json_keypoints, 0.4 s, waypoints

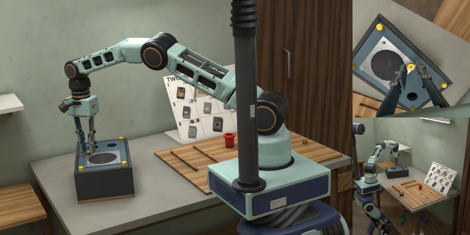R 562 392 145, 0 0 -100, 76 66 0, 26. Base. Camera -1165 812 796, 87 -39 -31, -43 -90 -7
{"arm": {"points": [561.8, 391.2, 264.8, 544.8, 376.7, 144.7, 579.3, 406.6, 144.9]}, "base": [0.0, 0.0, 0.000]}

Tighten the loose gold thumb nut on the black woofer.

{"arm": {"points": [561.7, 390.4, 260.0, 557.1, 376.9, 139.9, 566.1, 405.3, 140.1]}, "base": [0.0, -0.1, 0.000]}
